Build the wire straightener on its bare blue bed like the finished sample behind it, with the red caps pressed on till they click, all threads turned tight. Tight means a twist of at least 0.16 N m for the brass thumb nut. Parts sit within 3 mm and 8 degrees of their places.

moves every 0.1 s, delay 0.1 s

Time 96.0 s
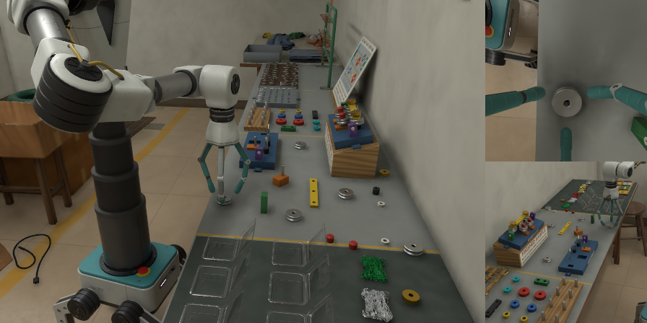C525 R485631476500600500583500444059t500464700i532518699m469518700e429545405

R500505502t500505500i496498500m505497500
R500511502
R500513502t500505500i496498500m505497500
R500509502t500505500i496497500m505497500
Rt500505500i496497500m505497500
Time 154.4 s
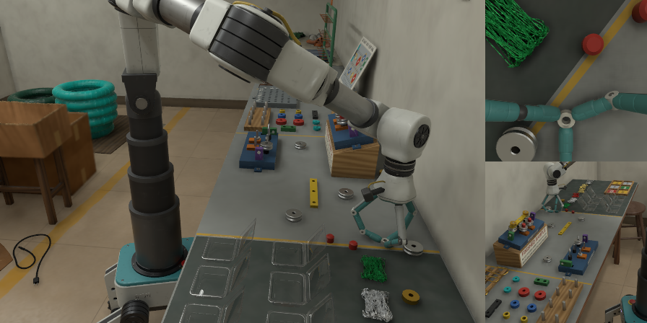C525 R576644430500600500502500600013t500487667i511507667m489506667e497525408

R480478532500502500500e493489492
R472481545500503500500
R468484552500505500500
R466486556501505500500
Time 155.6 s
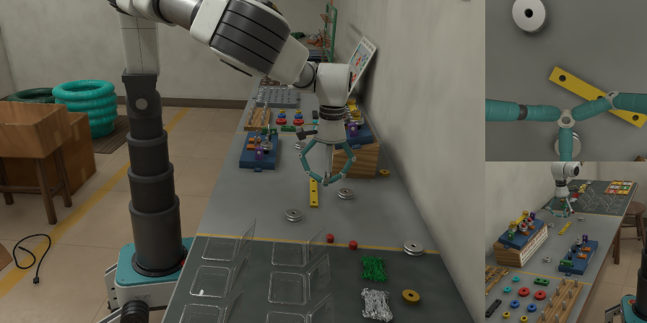C525 R548629480500600500520500598013t500487667i511507667m489506667e500525410

R465489558501508501500
R465488558500508501500e522509525
R465488559500508500500e524509529
R465488558500507500500e525510533
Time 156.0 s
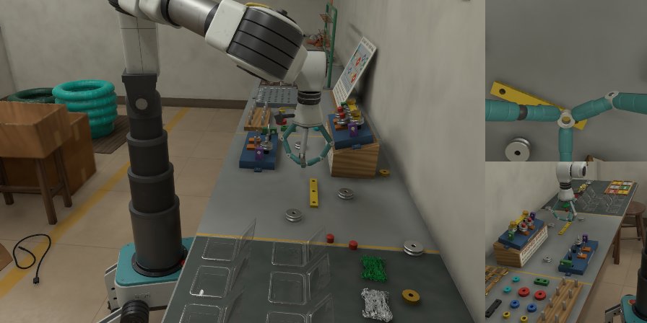C525 R537626500500600500529500596013t500487667i511507667m489506667e508528419

R465488558501507500500e524512536
R465488558501507501500
R465488558501506501500
R465489558500506501500
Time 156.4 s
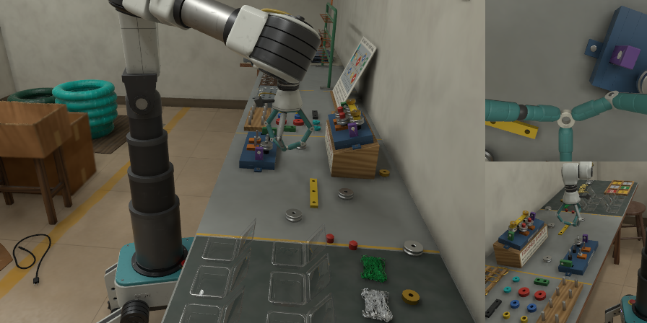C525 R526622519500600500537500593013t500487667i511507667m489506667e517533432

R465490557500505500500
R466492555500505500500
R469496551500504500500e515512551
R474502543500503500500
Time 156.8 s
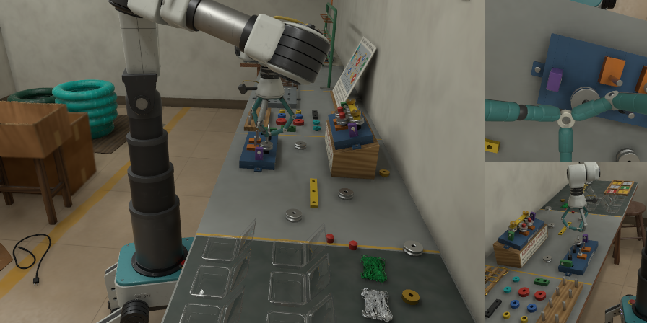C525 R515619539499600500543500590013t500487667i511507667m489506667e525538451

R480509533
R488514520t500503498i497497499m504499498
R493517510
R497513504
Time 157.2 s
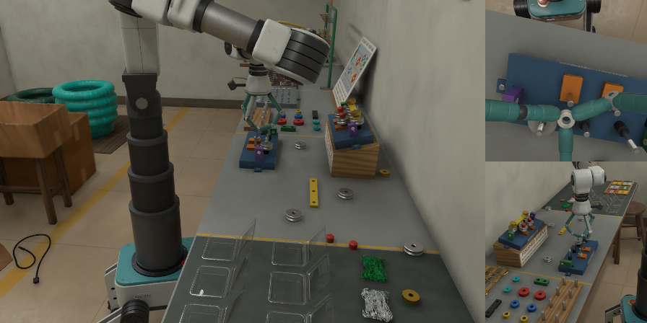C525 R509622549499600500544501590013t500487666i512506667m489507667e526542460

hold
hold
hold
hold
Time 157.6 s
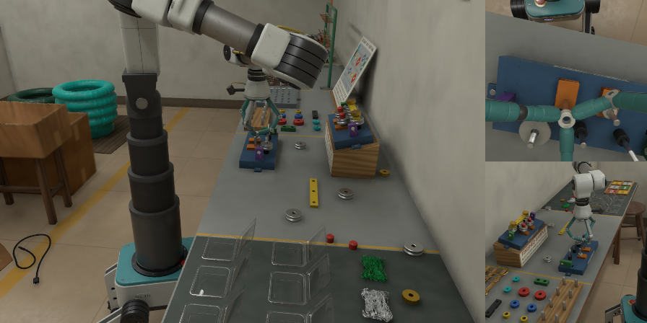C525 R509625550499600500544500590013t500487666i512506667m489507667e526543460

hold
hold
R499500500t500502499i495498498m503497498
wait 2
R499500500
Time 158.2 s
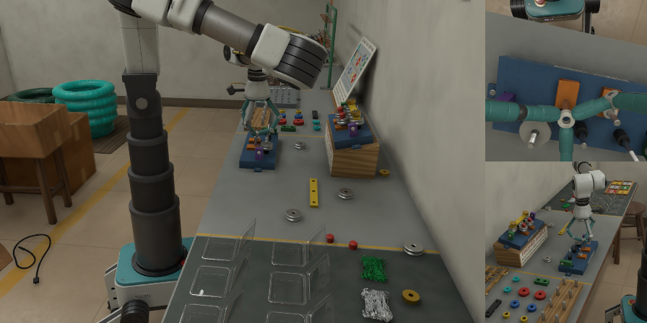C525 R509625550499600500544500590013t500487666i512506667m489506667e525543460

R499502500
R499503500500500501500
R499505501
R499506501
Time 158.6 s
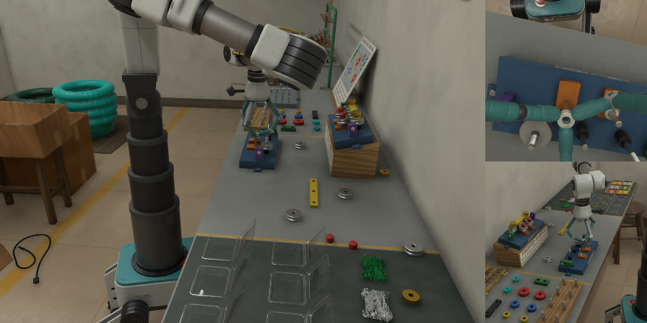C525 R509626549499600500544500590013t500487666i512506667m489506667e525544460

R499508501
R499513500
R499519500
R499521500
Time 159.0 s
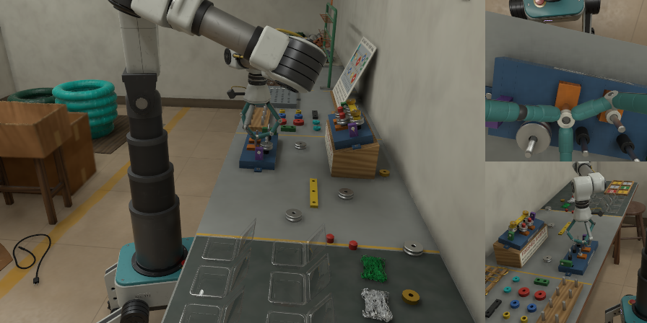C525 R509630550498600500544501590013t500487666i512506667m489506667e524546460

R499519501
R499511501
R499505501
hold
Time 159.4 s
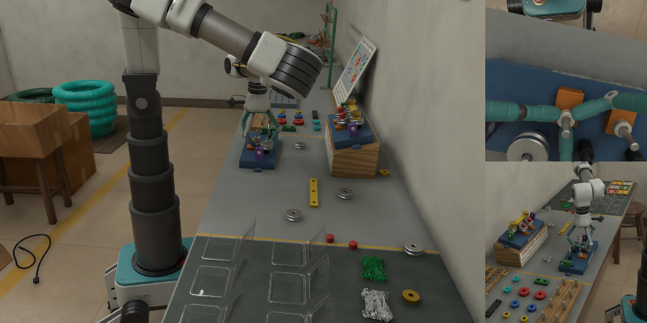C525 R509635550498600500544501590013t500487666i512506667m489506667e523549460

hold
R499500500t500501500i498499499m502499499
R499498500t500500501i499500500m500500501
R500490500t500499500i501500500m499500500
R503479502t500498500i501501500m499501500
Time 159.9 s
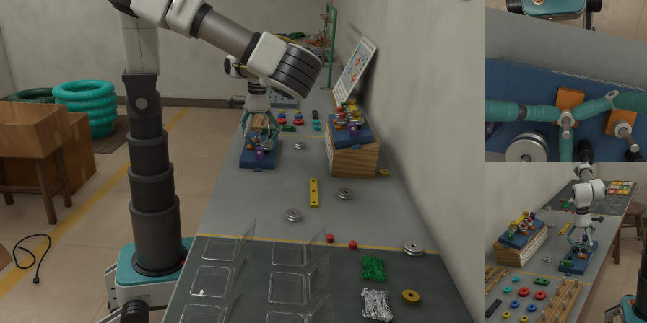C525 R509635550498600500544501590015t500486667i512507668m488507668e523548460

R510465506500500499500t500498499i502501499m498501499e510478501
R518455510t500497500i502501500m497502500
R526450514500500499500t500497500i504502500m496502500
R530451516500500499500t500497501m497502500
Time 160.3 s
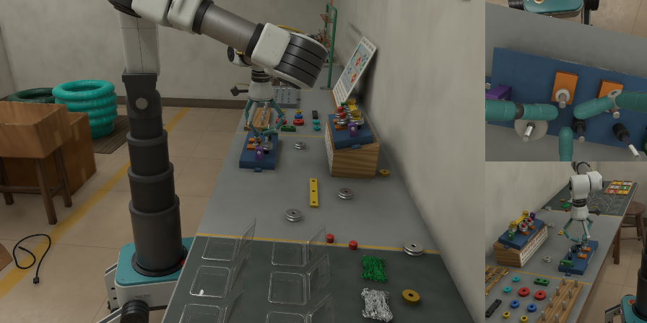C525 R514622552499600500544500590022t500482666i515508667m485509667e527540461

R526460514
R520470511499500499500
R511483506
hold
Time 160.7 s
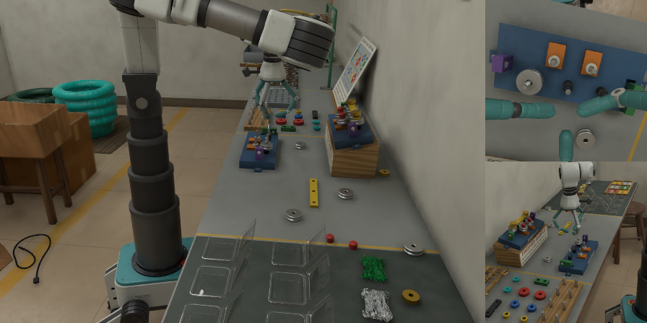C525 R522611555500600500544500590026t500481667i517509667m483510667e530533464

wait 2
R499499501
hold
Rt500496504i502502504m497502504
Rt500480519i516510519m484509519
Rt500453530i539523530m461523530
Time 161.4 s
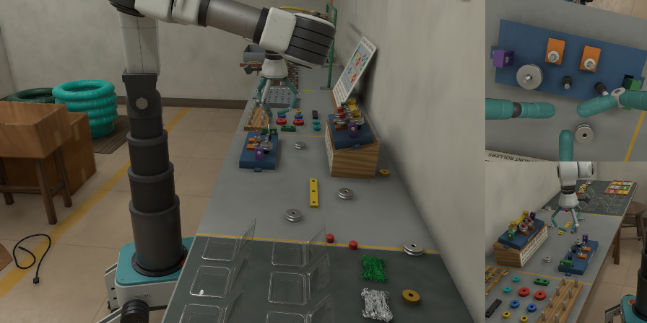C525 R523610556500600500544500590033t500477671i519511671m480511671e530533465

Rt500439524i548528525m452528525
Rt500453510i539522511m461522511
Ri525514501m475514501
Rt500492499m488507499
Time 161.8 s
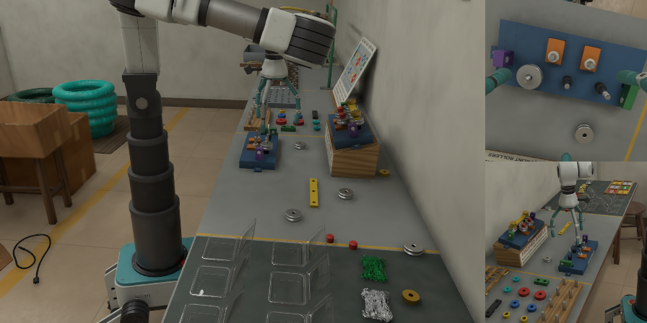C525 R523610556500600500544500590164t500409700i575543701m425543701e530533465

Ri505503499
hold
R500497501t500506500i495498500m505497500
R502495502t500512500i490495500m510494500
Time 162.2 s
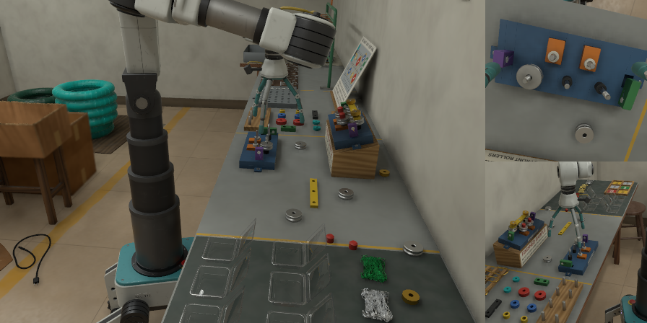C525 R523610556500600500544500590175t500406699i581547700m418547700e530533465

R507494504500498500500t500512500i490494500m510494500
R513496508500494500500t500512500i491494500m509495500
R521500511500488500500t500512500i491494500m509495500
R528504515500480500500t500512500i491495500m509495500
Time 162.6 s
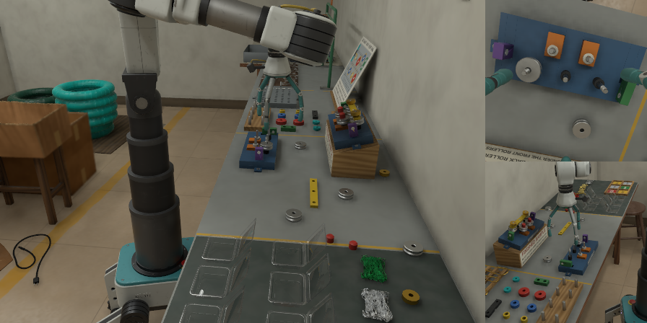C525 R527609557500600500539500592141t500425700i567539700m432539700e531532466

R532508516500474500500t500512500i491495500m509495500
R533510517500471500500t500512500i491495500m509495500
R531512516500471499500t500512500i491495500m509494500
R528513515500473499500t500512500i491495500m509494500e502497514
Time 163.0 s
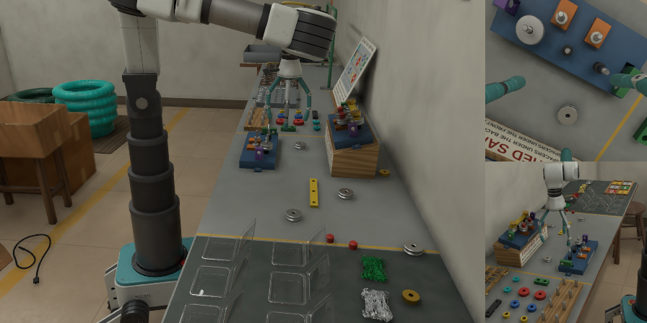C525 R538612562499600500509500600112t500441700i555532700m444532700e532530472

R524516512500476499500t500512500i490495500m510494500e501499512
R520518510500479499500t500512500i490494500m510495500e500502511
R516521508500484500500t500512500i490494500m510495500e499506510
R512524507500488500500t500505500i490494500m510494500e498509509
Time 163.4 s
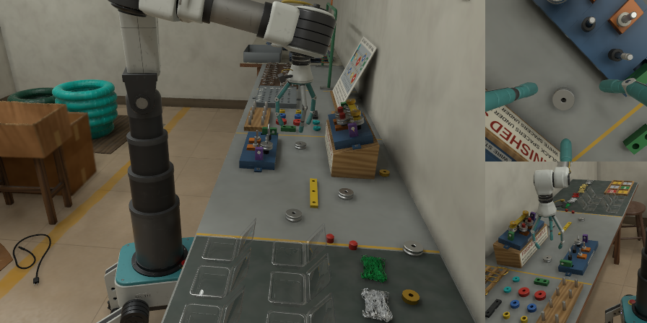C525 R546619566500600500483500599081t500458700i543525700m457525700e532531476

R509526505500493500500t500505500i490494500m510494500
R505527504t500504499i497498499m503498499
R502525502t500510498i493496498m507496498
R500520501t500501500i497498500m503498500
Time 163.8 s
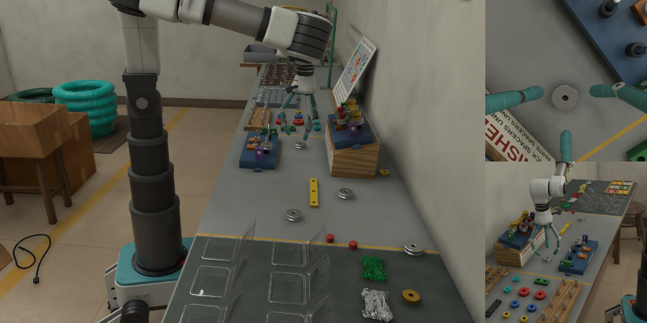C525 R548628567499600500477500597062t500465698i534519699m466519699e531535479

R499513501t500502500i495497500m505497500
Rt500497501i500500501m500500501
hold
hold
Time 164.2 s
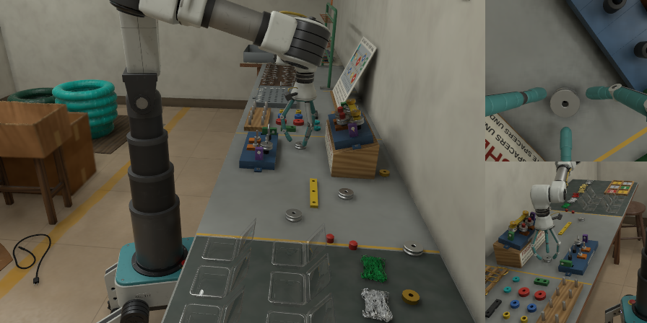C525 R548631567500600500477500597059t500464699i531518700m469518699e531537480

hold
R500506500t500505500i496497500m504498500
R500512500
R500513500t500505500i495498500m504498500
R500509500t500505500i495498500m504497500
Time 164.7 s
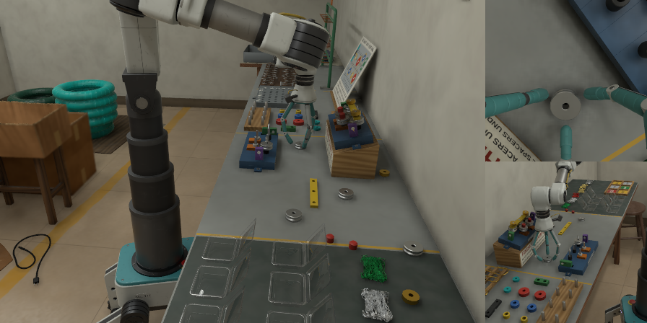C525 R549634567500600500477500597049t500469699i527515700m473516700e530539480

R499504500t500505500i495498500m504497500
Rt500505500i496497500m504498500
Rt500505500i496497500m505498500
Rt500505500i496497500m504498500
Rt500501499i498499499m502499499
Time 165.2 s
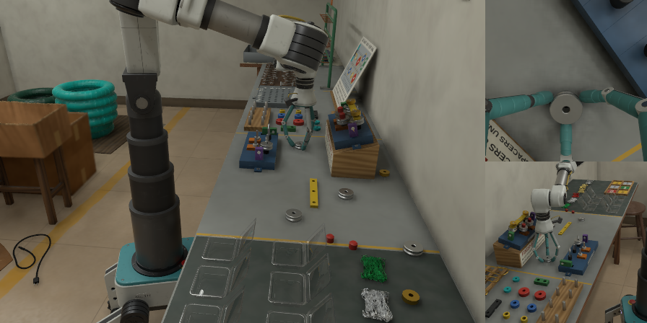C525 R549636567500600500477500597037t500476700i521513700m478513700e530539480

Rt500508497i489494496m511494496
Rt500515495i480488493m520489493
Rt500519494i475486491m525486491
hold
hold
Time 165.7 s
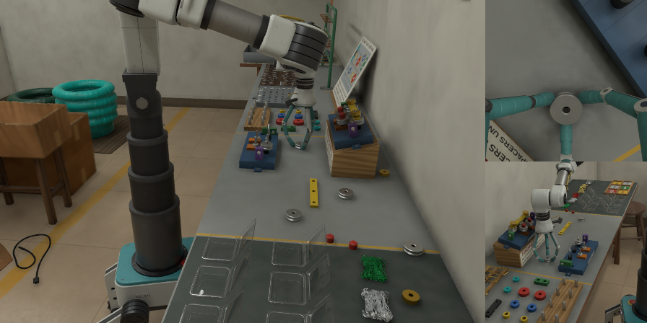C525 R549636567500600500477500597034t500478698i520511699m479512699e530539480

R497492500m524486491
R494484499500499499500
R484474495500496499500
R474468490500493500500e505483482
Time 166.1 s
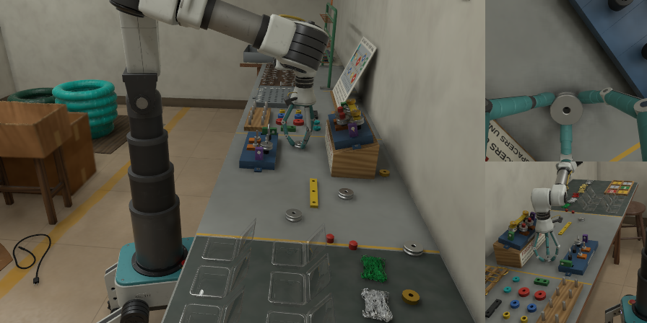C525 R548633566500600500477500597034t500478698i520511699m479512699e530538478

R463465486500490501500e505480478
R456465483500487501500
R452467481500485501500
R451470481500486501500
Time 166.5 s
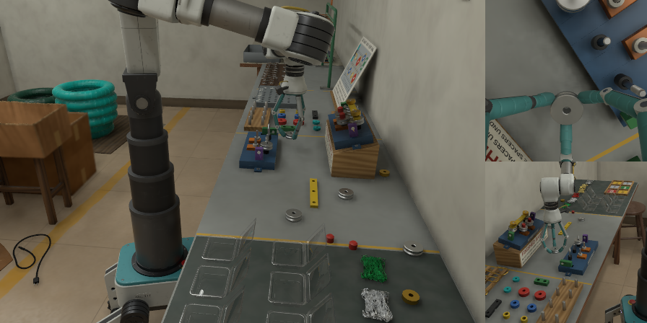C525 R536622562500600501465499594034t500478698i520511699m479512699e532531470

R456477483500489501500
R463485486500492501500i475488490
R475497491
R485504496
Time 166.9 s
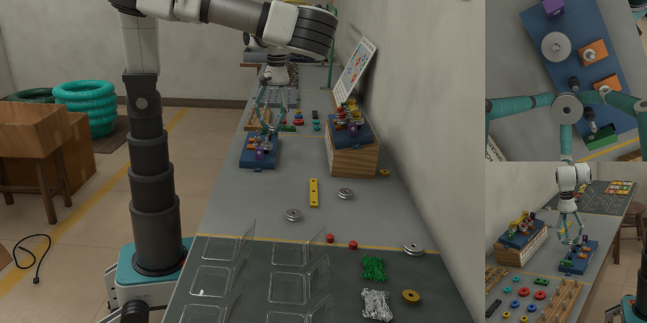C525 R522615556500600501453499588034t500478698i520512699m479512699e531530465

R493507499
hold
hold
hold
